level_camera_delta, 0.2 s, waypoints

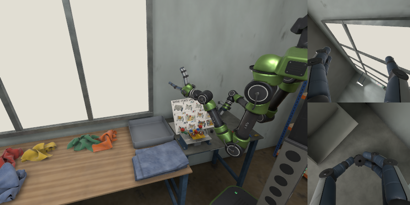R 641 861 1419, -32 90 29, 43 -13 89, 20, tips 0 -18 145, 12 18 146, -12 19 146. L 147 352 1066, -58 -62 53, -46 79 41, 126, tips 0 75 145, 12 -74 147, -12 -74 147. Base. Camera 924, 0 45 89, 100 1 0

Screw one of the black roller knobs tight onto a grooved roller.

R522497420504494497485t500508497i500494498m500493498 L500500500500500500500i500500500m500500500 B500500500
